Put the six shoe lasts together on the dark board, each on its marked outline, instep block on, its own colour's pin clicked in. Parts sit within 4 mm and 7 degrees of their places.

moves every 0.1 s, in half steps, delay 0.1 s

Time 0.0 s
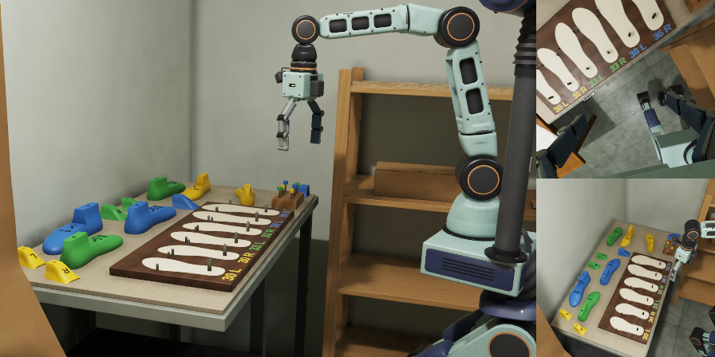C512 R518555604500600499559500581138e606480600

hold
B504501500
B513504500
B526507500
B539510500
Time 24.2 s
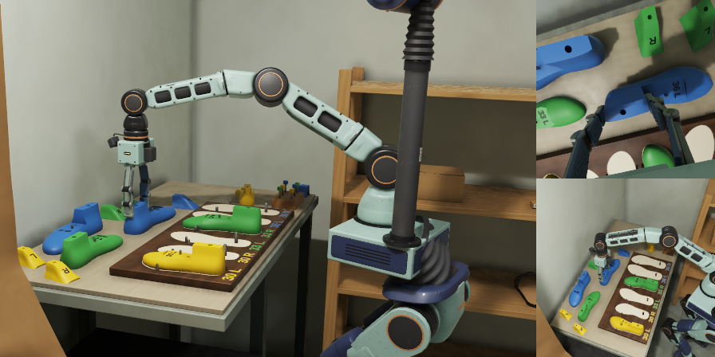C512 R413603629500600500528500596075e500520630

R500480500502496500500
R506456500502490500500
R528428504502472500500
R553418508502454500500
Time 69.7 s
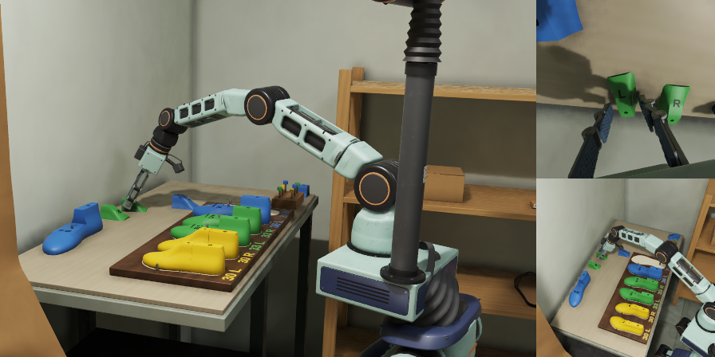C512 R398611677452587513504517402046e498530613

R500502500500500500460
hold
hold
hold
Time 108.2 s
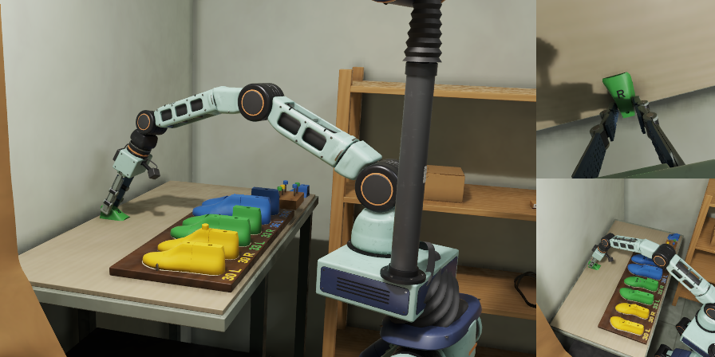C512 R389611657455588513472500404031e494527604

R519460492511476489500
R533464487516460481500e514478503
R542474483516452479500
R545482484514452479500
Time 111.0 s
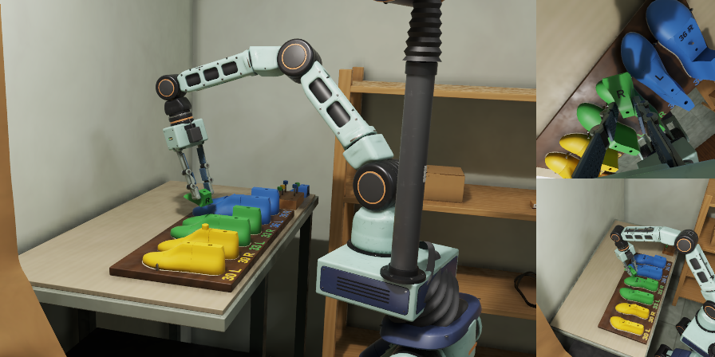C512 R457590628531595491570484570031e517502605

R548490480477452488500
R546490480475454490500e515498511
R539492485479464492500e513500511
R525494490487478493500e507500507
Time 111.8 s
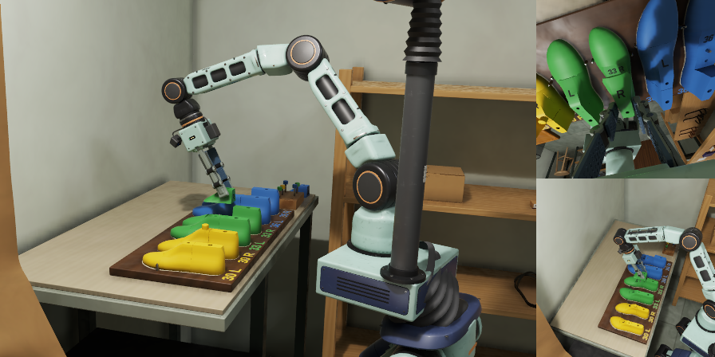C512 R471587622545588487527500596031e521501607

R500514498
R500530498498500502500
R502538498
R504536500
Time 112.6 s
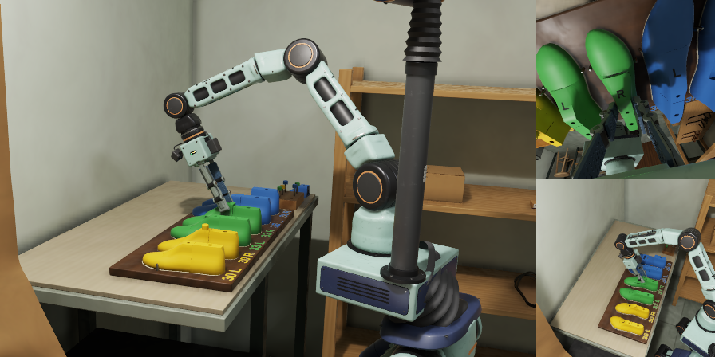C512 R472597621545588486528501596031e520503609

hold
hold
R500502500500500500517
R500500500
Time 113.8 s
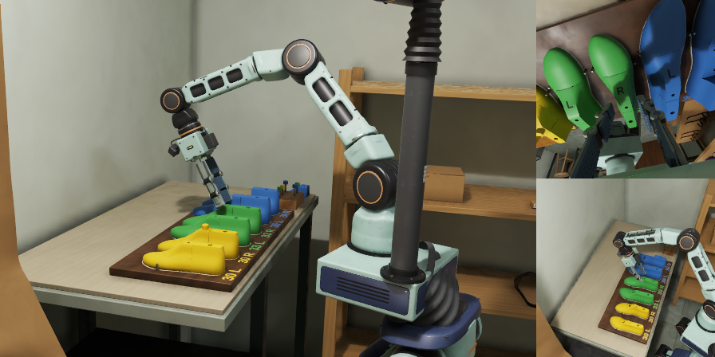C512 R470592623544589487527500596045e519503609

R537462587505500514500
R556486597505500514500
R566502602505500514497e565482519
R568506600505500516494
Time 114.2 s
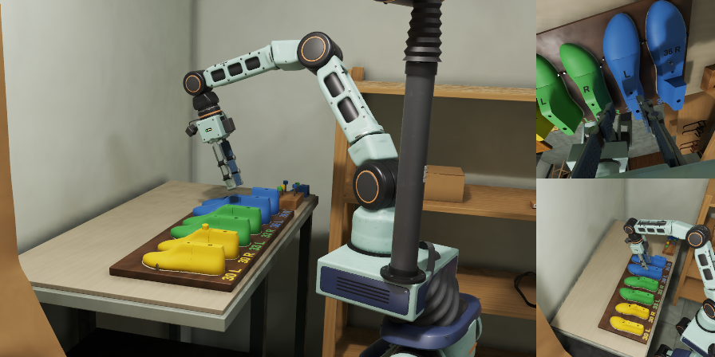C512 R479586643534594490528500596041e529498610

R568508596505498516500
R570508596505498514500
R568510596505500514500
R568510598505500514495
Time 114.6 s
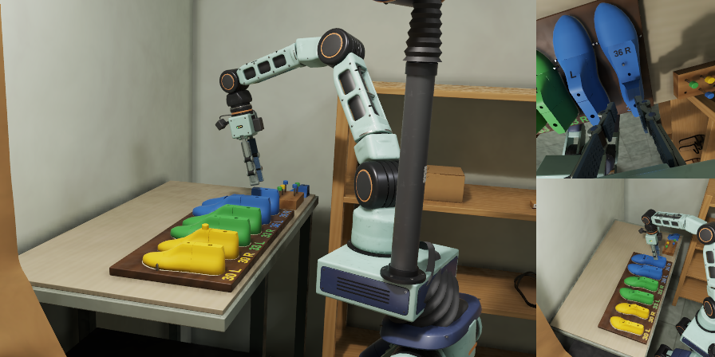C512 R494588664522597493527501596037e542496614

R570508598505500514500
R568508598505500514497e548512528
R568508598507500515500e550518532
R568508596507500517500
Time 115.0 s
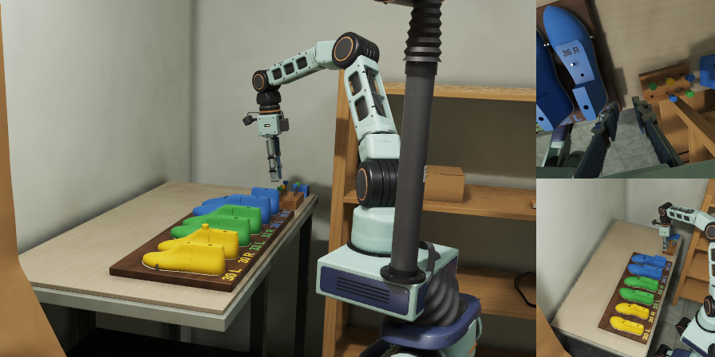C512 R509589685511599496527501596029e552497619

R561508585505500514500
R550506570503500510497
R534504549503500506500
R522502528504500504500
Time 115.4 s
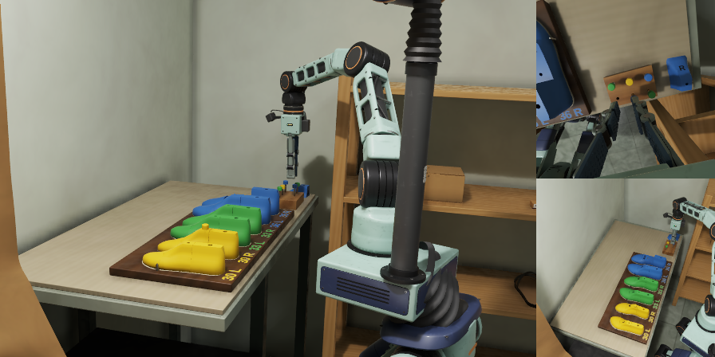C512 R522591703501600498527501596026e560503627

R509500513
hold
hold
hold
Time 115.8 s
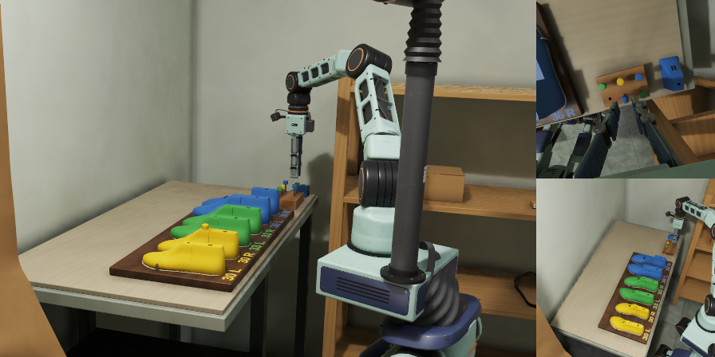C512 R524591705500600500527500596026e562504628

R498518500
R498536500
R498538498
R500528500500500500474
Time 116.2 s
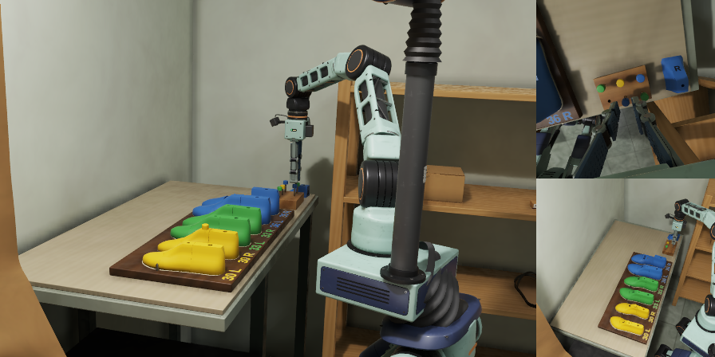C512 R524596705500600500527500596026e562505629

R500516500
R500508500
hold
hold
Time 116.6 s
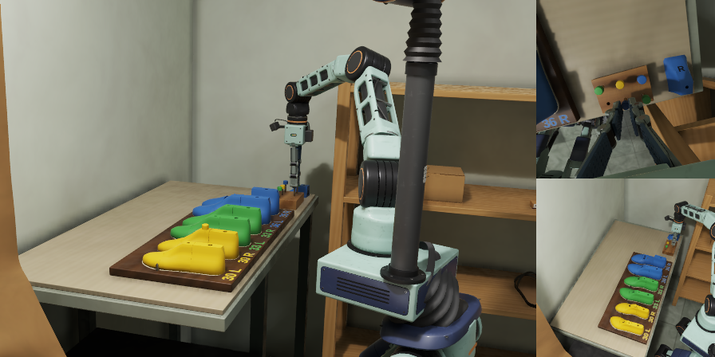C512 R524599705500600500527500596014e562506630

hold
R500498500
R500480500
R498454498
R489424485
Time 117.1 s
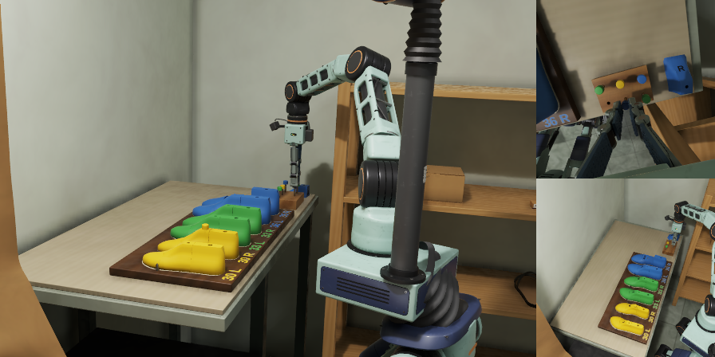C512 R524598705500600500527500596014e562505629

R477408468
R455422436
R435448410e489452441
R428470398e489456439
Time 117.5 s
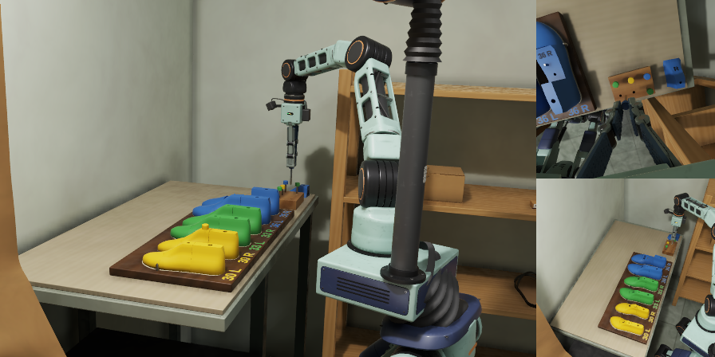C512 R518581698500600500527500596014e560498621

R427482394e485462441
R423488391e483468444
R425490393
R423490393
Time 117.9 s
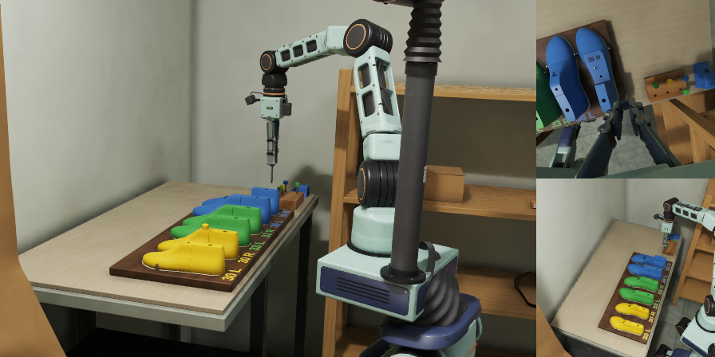C512 R502575675500600500527500596014e556489608

R426488398
R434488404
R443492417
R459494440
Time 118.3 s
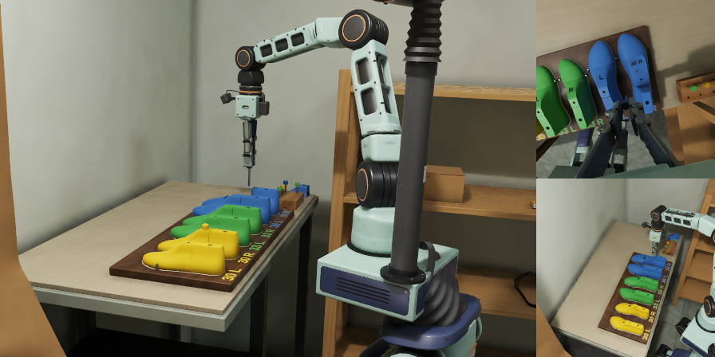C512 R486573652501600500527500596014e552484597

R473496466500500502500
R489498485
hold
hold
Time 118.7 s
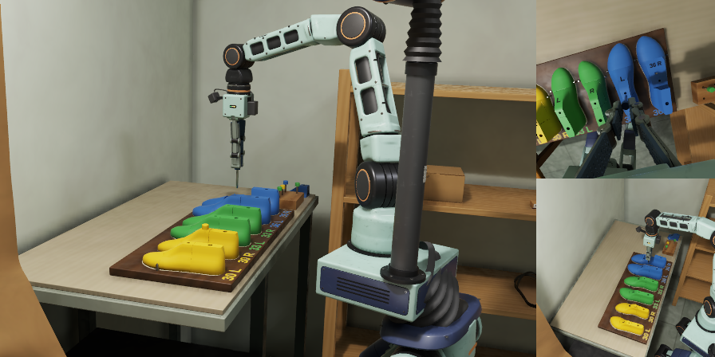C512 R479572643500600500527500596014e550483594

hold
hold
hold
R498510500
R498522500498500502500
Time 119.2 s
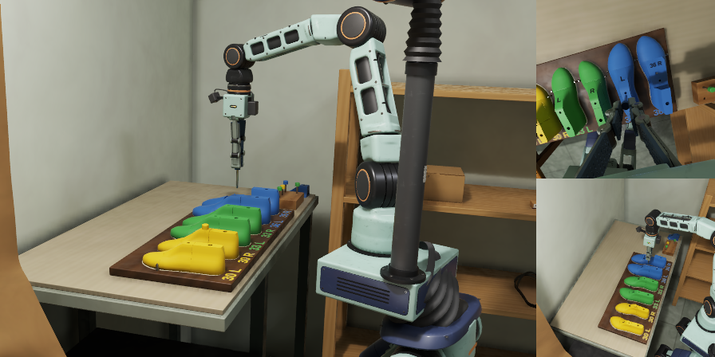C512 R479572643500600500527500596014e550483594

R500524500
R500520500
R500518500
R500516500
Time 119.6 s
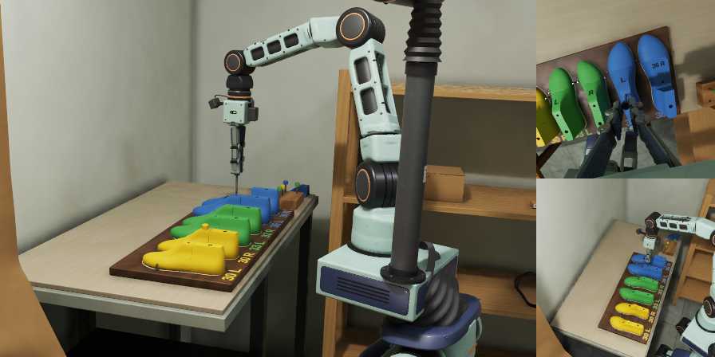C512 R479577643499600499527501596014e550484596

hold
R500502500
hold
hold
R500514500
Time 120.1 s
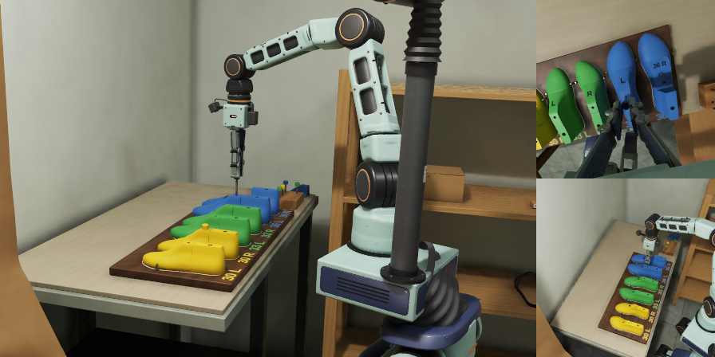C512 R479579643499600499527501596014e550484596

R500528500
R500534500
R500530500
R500532500e501508516
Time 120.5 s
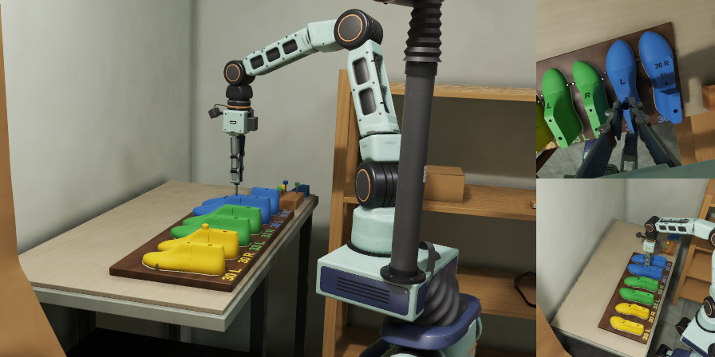C512 R479583643499600499527501596014e549485598

R500532500
R502540500
R500538500
R500532500
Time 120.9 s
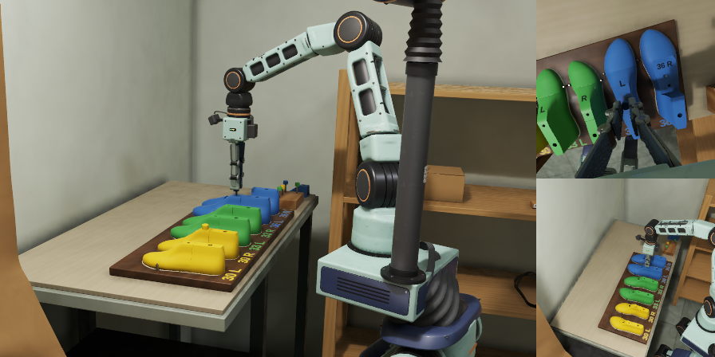C512 R479588643499600499527501596014e549486600

R500530500
R500522500
R500522500
hold
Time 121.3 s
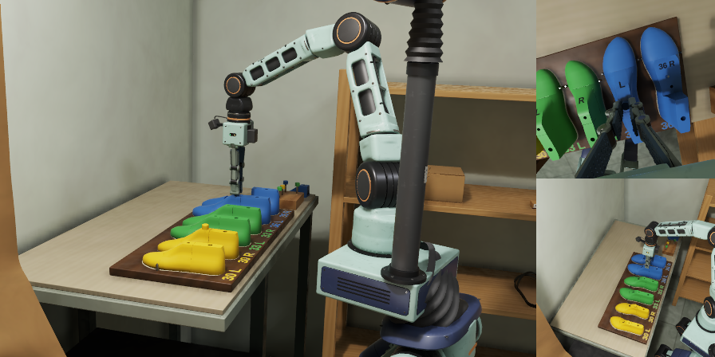C512 R479591643499600500527501596014e548487601

hold
R500510500
R500500500
R500496500
hold
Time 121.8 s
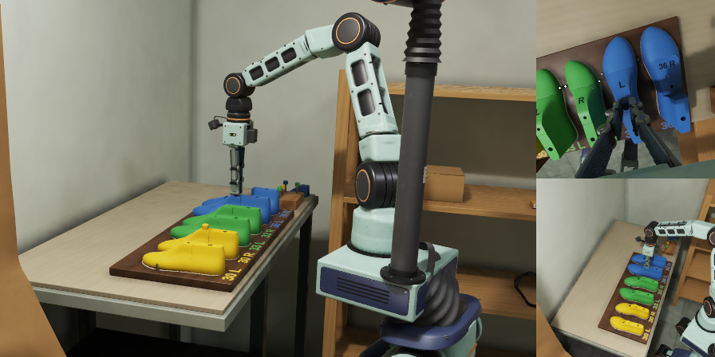C512 R479591643499600499527501596014e548487601

hold
R500498500500500500514
R500500500
hold
R500498500
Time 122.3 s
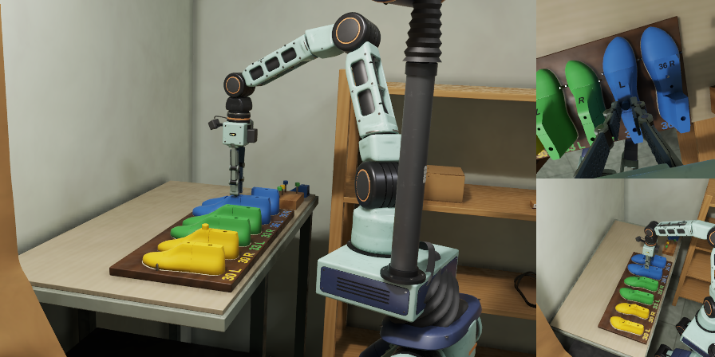C512 R479591643499600499527501596026e548486601

R500494500
R500488500
R502476502
R507462511500500498503
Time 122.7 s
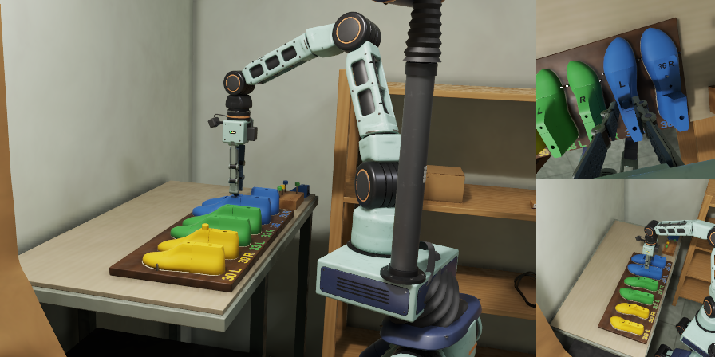C512 R479589643499600499527501596028e549486600

R524458544502502494500
R544464578505504492504
R554484601505504490500
R557502609505502490503
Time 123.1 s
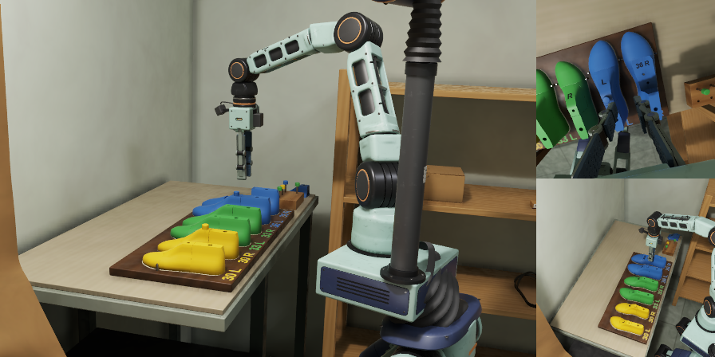C512 R485581655503600501529498596034e550486601

R557514611505502490500
R557516607505504490503e503534556
R557518607505504490500
R557520609505502490504
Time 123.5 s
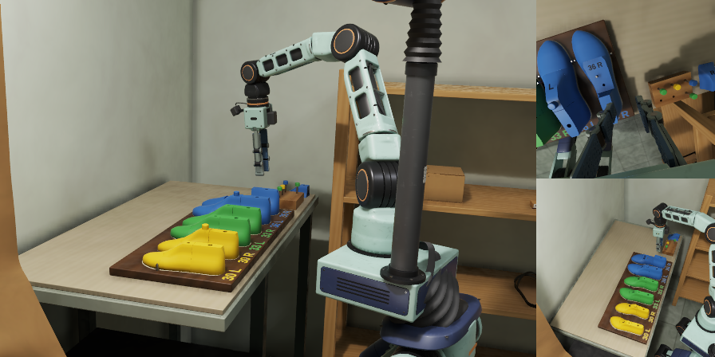C512 R498583679510599504531493595041e550493612

R557518609507502491500
R557516607507502493500
R557516607507502493503
R557518609507502491506
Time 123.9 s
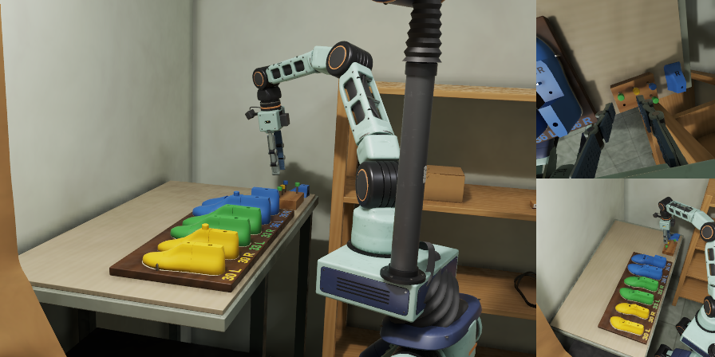C512 R511587703517598506532489594046e549503625

R555520607507504491500
R554524605507504491500
R549530592507502493500
R536534571507500493500
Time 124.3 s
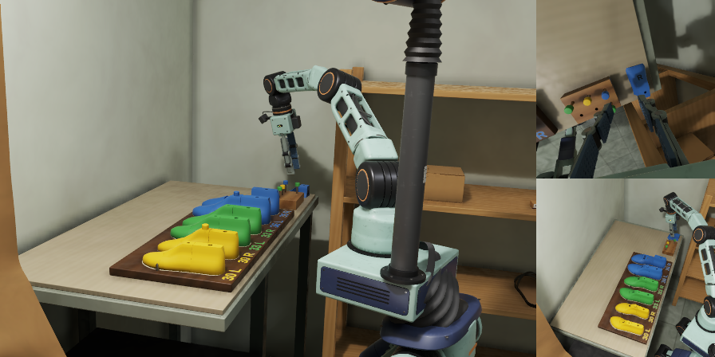C512 R524592726523597509533483593051e545520638

R524532546
R508528523504500496500
R501514508
hold
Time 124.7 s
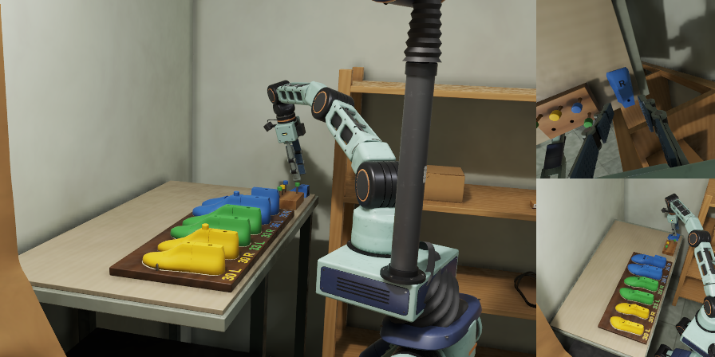C512 R528598734526596511533480592051e542533644

hold
hold
hold
R504516502
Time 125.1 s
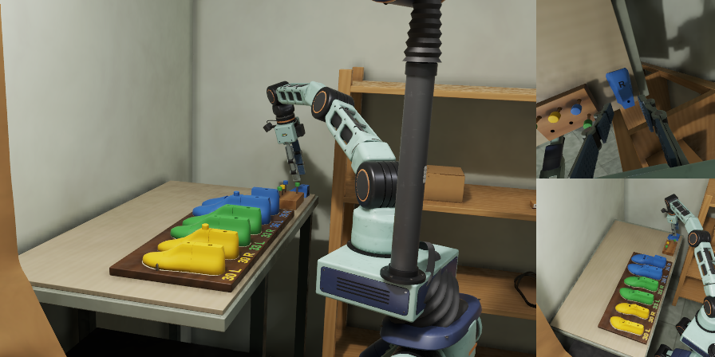C512 R528599734527596512532479592051e542533644

R507532507
R509542507
R511542507
R510534505
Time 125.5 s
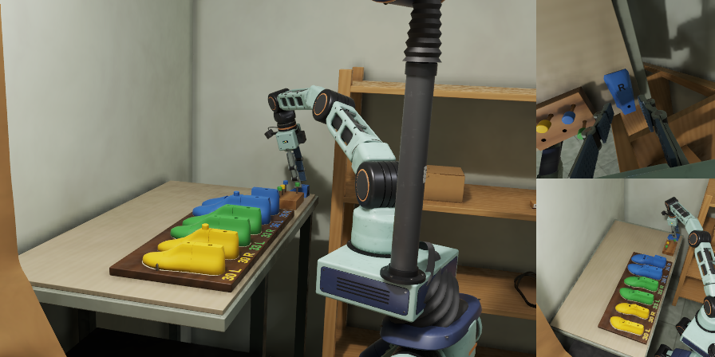C512 R530606735527596512532479592051e543534645

R508524503500500500460
R504512502500500500460
R502506502500500500460
R500502500500500500460
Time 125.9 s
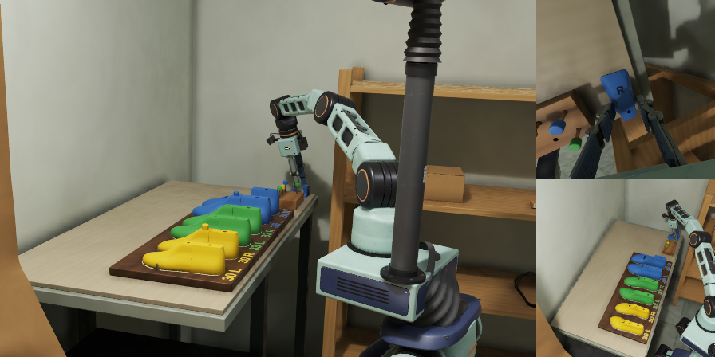C512 R531610736527596512533479592037e544536646

R498500500500500500490
R498500500500500500490
R500502500500500500490
R500502500
R500500500
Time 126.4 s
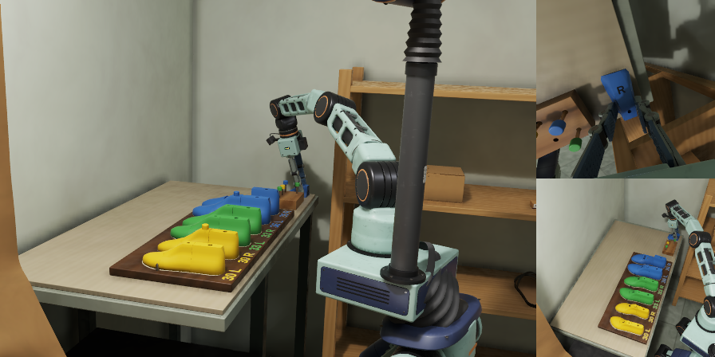C512 R531610736527596512533480592035e544536646

R500490500
R500478500
R500472500
R500476500
R500486500
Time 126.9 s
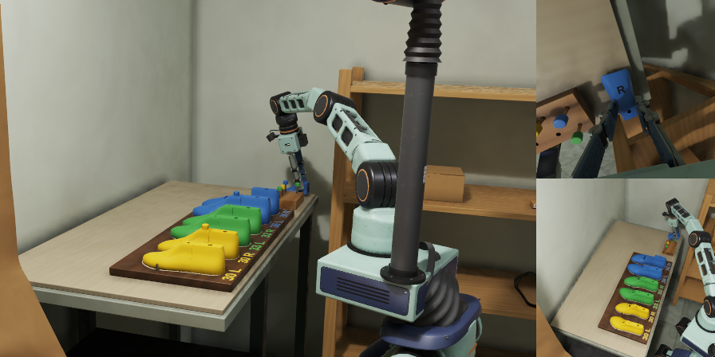C512 R531606736527596512533480592035e544535645

hold
hold
hold
hold
R500482500
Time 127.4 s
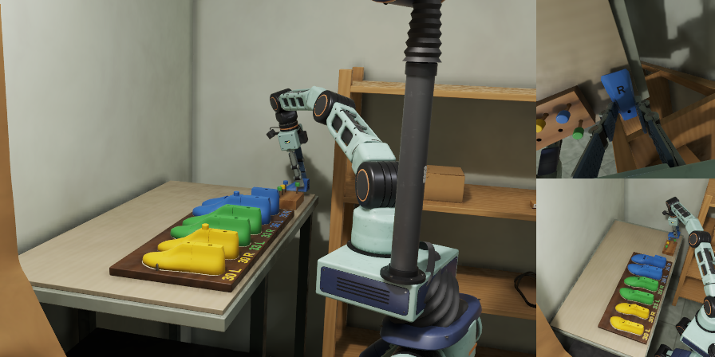C512 R531605736527596512533480592034e544535645

R498460496
R488436479500498500500e505464486
R473426460
R453436434500496500500
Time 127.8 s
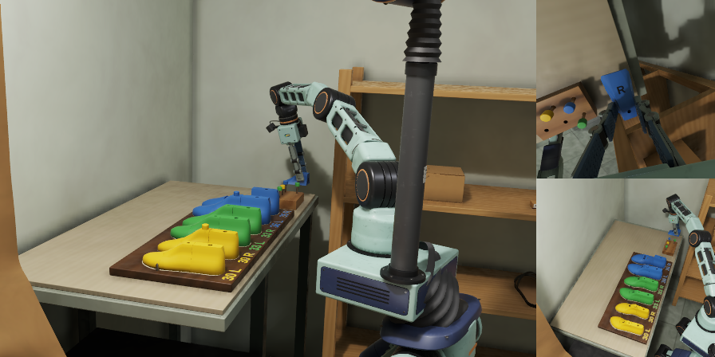C512 R530597734527596512532480592034e544531644

R437462415
R434482406498498500500
R432490402496498502500
R430494402496496502500
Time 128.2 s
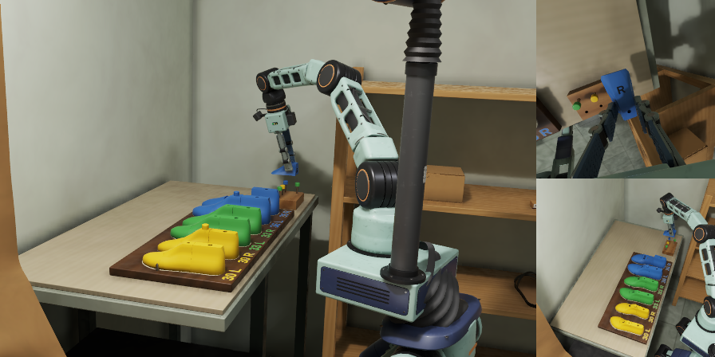C512 R518587717527596513530479593034e544513633

R434494404e492456457
R432494402498498500500e489462459
R430494402498498500500e485468459
R430494402498496500500e481474460
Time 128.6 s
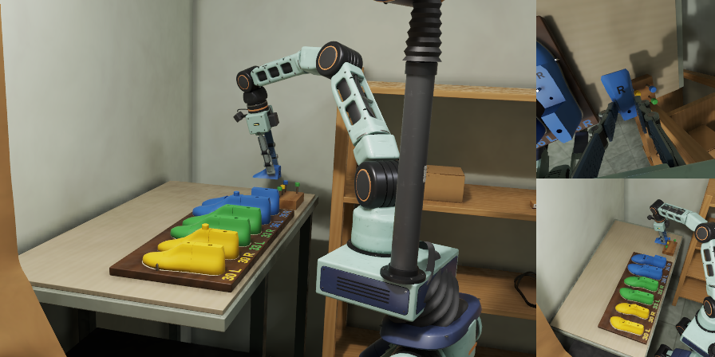C512 R503586696526596513528480594034e542502622

R434494404
R441494415498498502500
R450496430
R466496453
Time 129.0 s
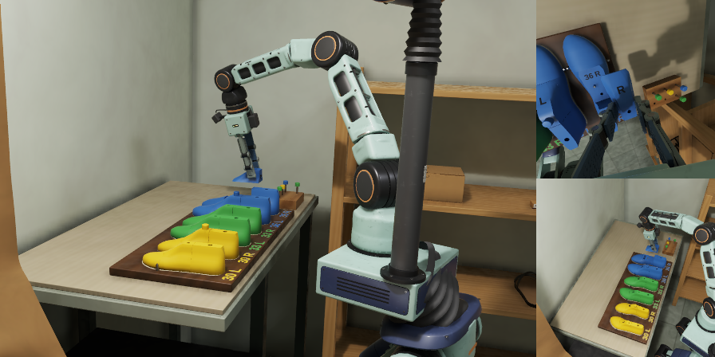C512 R488585675526596513526480595034e538497614

R478498470498498500500
R491500487
hold
hold
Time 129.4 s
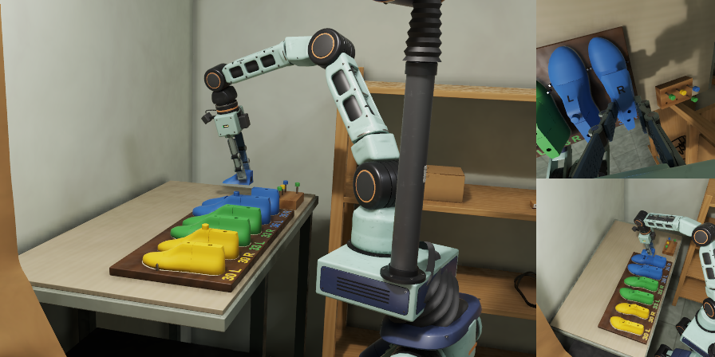C512 R483584668525596512525481595034e536496611

hold
hold
R502516500
R504532500
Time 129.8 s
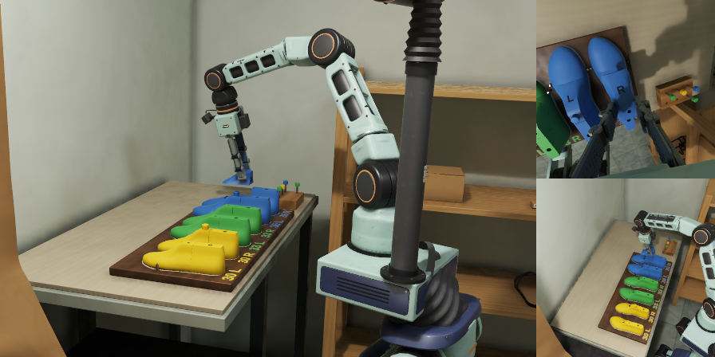C512 R483585668525596512525481595034e536496611

R504538500
R504536498
R504530498
R502522500
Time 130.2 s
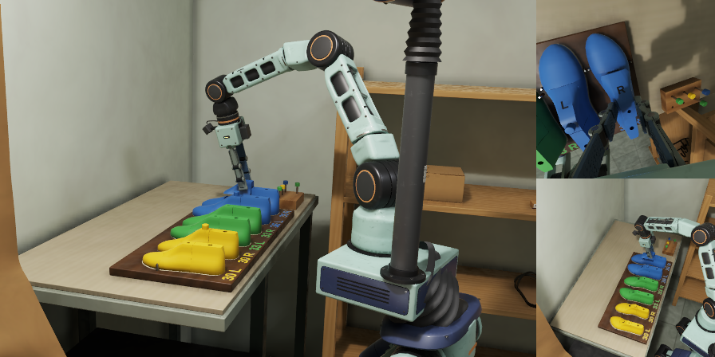C512 R484593668526596512525481595034e535497613

R500518500
R498518500
R500512500
hold
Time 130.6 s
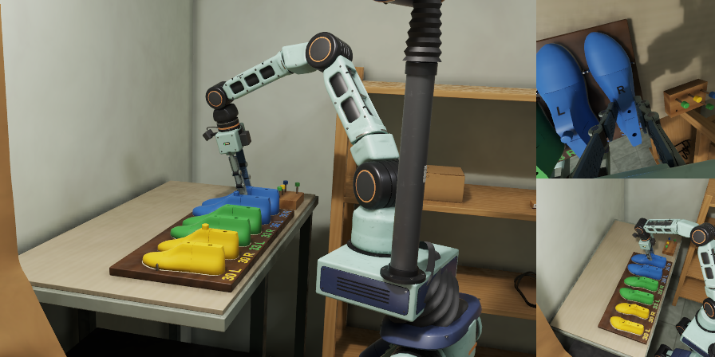C512 R484597668525596512525481595035e534498614

hold
R500502500500500500517
R500500500
hold
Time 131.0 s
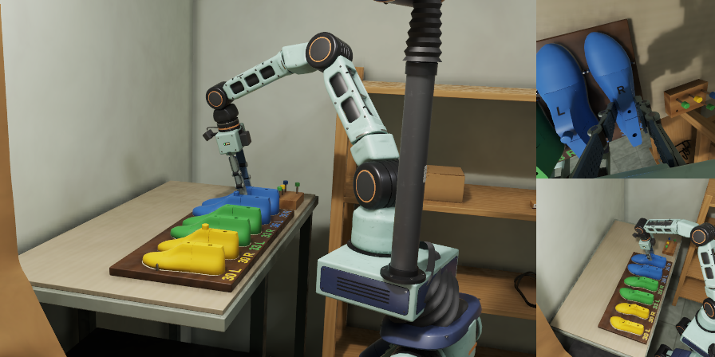C512 R484597668525596512525482595041e534498614

R500496500
R498494500
R496488498
R494474496
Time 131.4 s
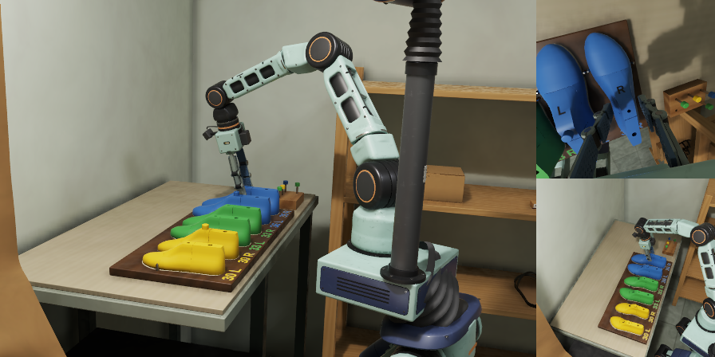C512 R484596668525596512525481595052e534498613

R494462500500500500495
R510450525498500506500
R529448557495500512491e537498515
R551470583493500513500e544508532
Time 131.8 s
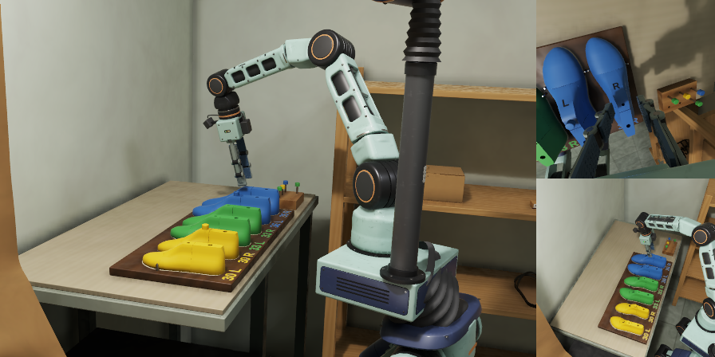C512 R484587671522597511525483595045e536496612

R562498597493500513495e543518544
R568514602493500513500
R570520598493500513495
R570522598495500514500
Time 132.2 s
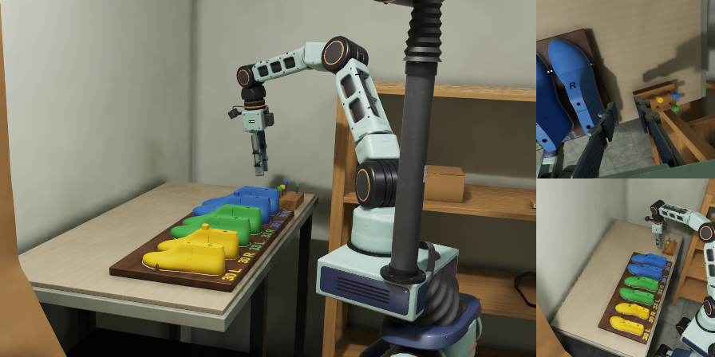C512 R498586692512599505527492596035e545500621

R566520596495500512496
R563516587495500512500
R552516575497500510500
R538510551500500506500
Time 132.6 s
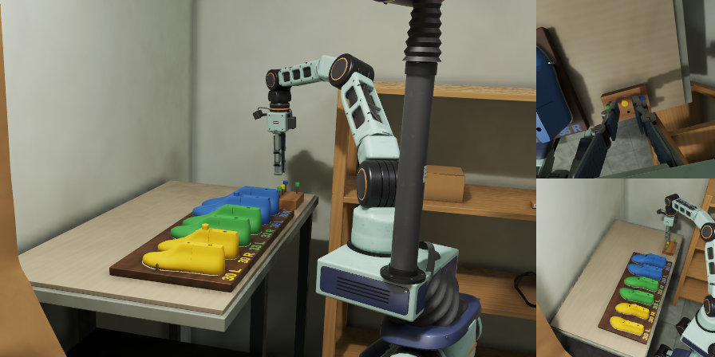C512 R513590712502600500527499596027e552511633

R522506530500500504500
R509502515
hold
hold
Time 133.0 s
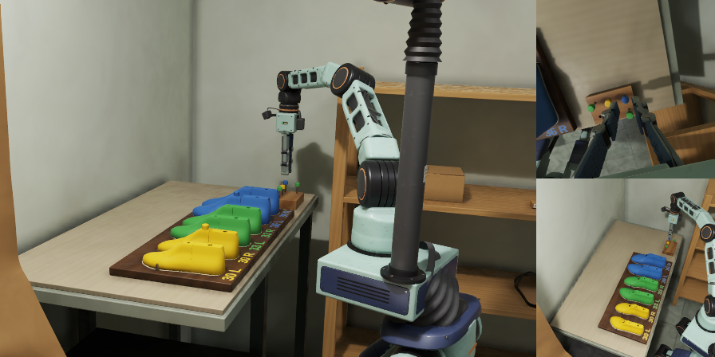C512 R517591718500600500527500596027e554517638

hold
R500518500
R500536500
R500538500
